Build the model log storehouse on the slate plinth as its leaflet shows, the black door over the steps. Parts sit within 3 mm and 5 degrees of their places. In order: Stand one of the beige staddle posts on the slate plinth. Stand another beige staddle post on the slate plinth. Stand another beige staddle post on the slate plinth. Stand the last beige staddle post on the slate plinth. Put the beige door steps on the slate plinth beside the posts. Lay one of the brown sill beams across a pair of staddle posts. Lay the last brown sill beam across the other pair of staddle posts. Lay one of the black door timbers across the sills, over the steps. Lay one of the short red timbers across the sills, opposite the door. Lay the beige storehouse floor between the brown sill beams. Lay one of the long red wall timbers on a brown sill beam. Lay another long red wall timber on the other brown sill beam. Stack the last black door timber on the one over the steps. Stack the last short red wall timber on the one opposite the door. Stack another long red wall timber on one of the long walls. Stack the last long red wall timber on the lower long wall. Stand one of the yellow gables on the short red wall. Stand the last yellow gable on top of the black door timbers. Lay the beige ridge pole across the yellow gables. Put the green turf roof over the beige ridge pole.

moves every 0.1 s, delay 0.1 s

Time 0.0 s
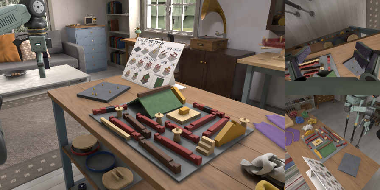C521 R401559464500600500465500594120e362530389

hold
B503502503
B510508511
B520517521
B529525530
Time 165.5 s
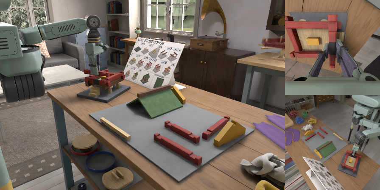C521 R439576534500600500455500411019e361532490

R502510498
R502512498
R501510499
R500507500
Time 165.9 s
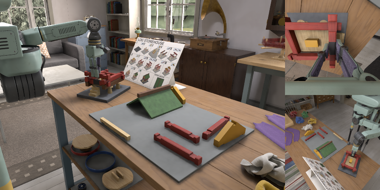C521 R439579533500600500455500411019e361534490

R499505501
hold
R500506501
hold
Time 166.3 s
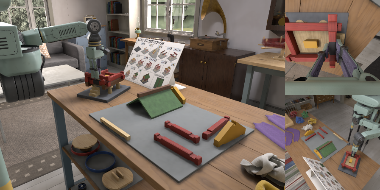C521 R439581533500600500455500411019e361535490

hold
R500500500
R500494500
R500490500
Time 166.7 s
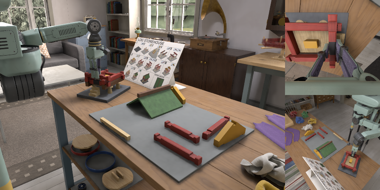C521 R439581533500600500455500411019e361535490

R499489500
R500492500
R500495501
hold
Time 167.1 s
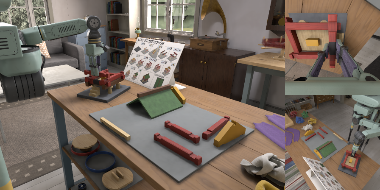C521 R439577533500600500455500411019e361533490

R500498500
hold
hold
hold
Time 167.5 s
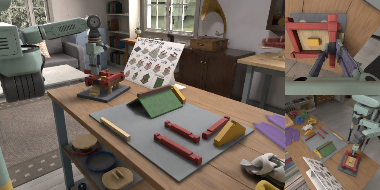C521 R439576533500600500455500411019e362532490

R499506500
R499511500
R499512500
R499510500
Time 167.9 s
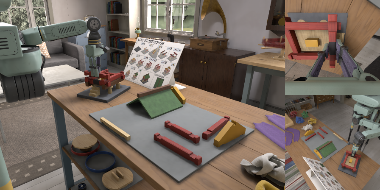C521 R439579533500600500455500411019e361533490

R500508500
R500505500
R500503500
R500502500
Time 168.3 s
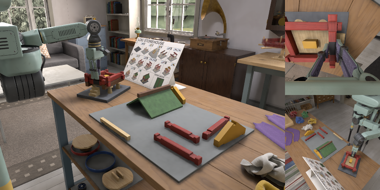C521 R439582533500600500455500411019e361535490

hold
hold
R500500500500500500515
R500500500500500500511
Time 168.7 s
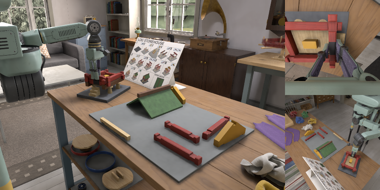C521 R439582533500600500455500411019e361535490

hold
hold
hold
hold
R500491500
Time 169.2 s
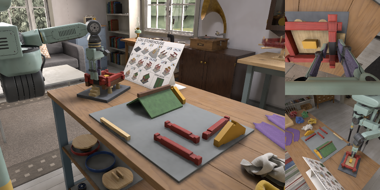C521 R439582533500600500455500411030e361535490

R501482498500500500504
R509477490500501500500
R519478480500502500500
R528487471500504500500
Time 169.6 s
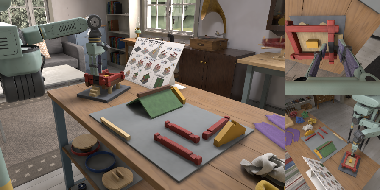C521 R442574530500600500454500411034e362532490

R533496465500505500500
R534501464500504500500
R536502462500504500500
R536503463500504500500
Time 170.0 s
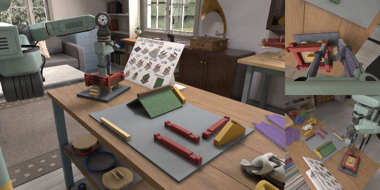C521 R456573515500600501449500414034e369528493

R536504462499505500500
R535505463499505499500
R536505463500504499500
R535504463500504500500
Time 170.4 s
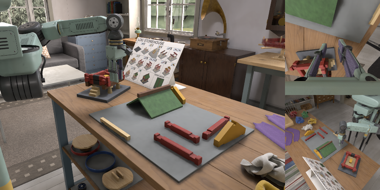C521 R472574499500600501443500418034e381526497

R535504462499505500500
R534505464499505499500
R534505464500504499500
R535505463500504500500
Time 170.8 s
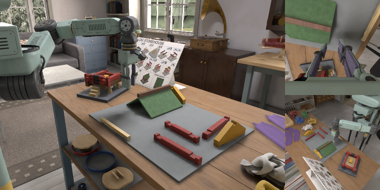C521 R487576482500600500437500422034e397524499

R536506462500504500500
R535509463499504499500
R534511464499505499500
R534512465500505499500
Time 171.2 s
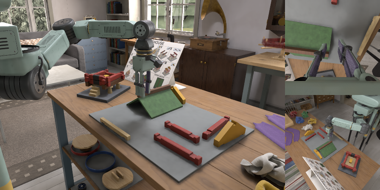C521 R503580466500600500432500426034e417523499

R535514464500504499500
R535514464500504499500
R534513464500504500500
R533513465500504500500
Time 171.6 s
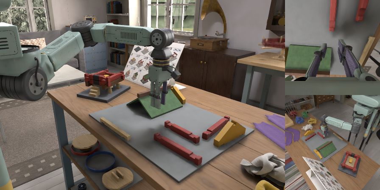C521 R518586450499600501428500431034e437525494

R532513466500504499500
R528511471500504499500
R523510476500503499500
R517509483500502499500
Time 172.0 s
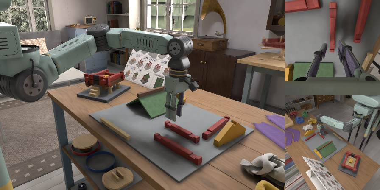C521 R532591436499600501424500436034e455527486

R511509489
R506508494499501499500
R502506497
R501503500
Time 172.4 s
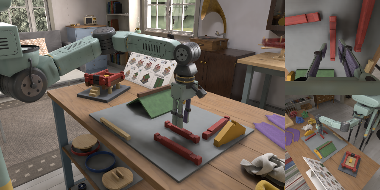C521 R536595431500600500422500437034e462530482

R500502500
R500501500
hold
hold
hold
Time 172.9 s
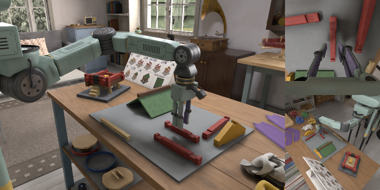C521 R536596431500600500422500437034e462531482

R499507500
R499514500
R499516500500499500500
R500513499
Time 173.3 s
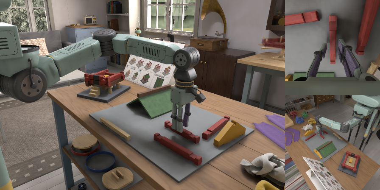C521 R536600431500600500423500437034e462532482

R500509499
R500506500
R500503501
R500502500
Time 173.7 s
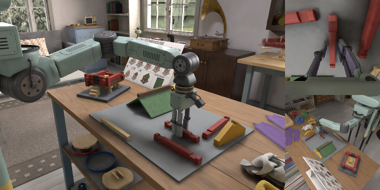C521 R536603431500600500423500436034e462534483

R500501500500500500475
hold
hold
hold
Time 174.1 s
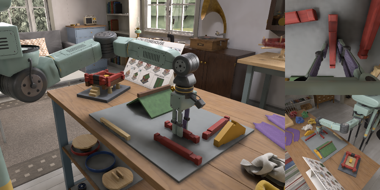C521 R536604431500600500423500436026e462534483

hold
hold
hold
hold
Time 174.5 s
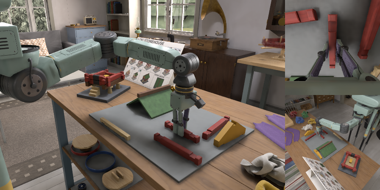C521 R536604431500600500423500436019e462534483

R500498500
R500490500
R500482500
R500479500
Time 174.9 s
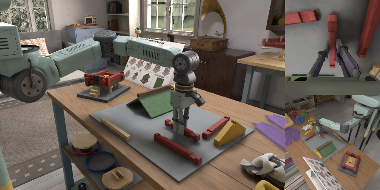C521 R536601431500600500423500436019e462533483

R500480500
R500485500
R500491500
R500495500
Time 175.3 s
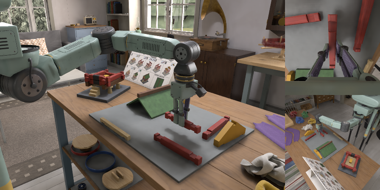C521 R536593431500600500423500436019e461530482

R500498500
R500499500
hold
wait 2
R496496507
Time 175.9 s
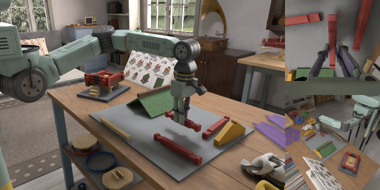C521 R536592431500600500423500436019e461529482

R490492516500499500500
R483487527500497500500
R479483536500497501500
R477480540500497501500
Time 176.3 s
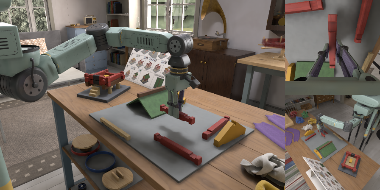C521 R531588440501600500425501434019e455527486

R475479543500496500500
R474480543500496500500
R474482544500496501500
R474487544500496501500
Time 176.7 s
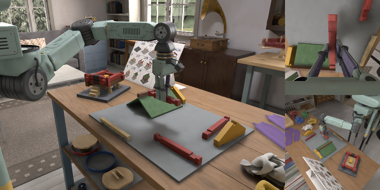C521 R519579459501600500429500430019e438523493

R473492544500496501500
R472496546500496501500
R473498546501496500500
R473498547501496500500
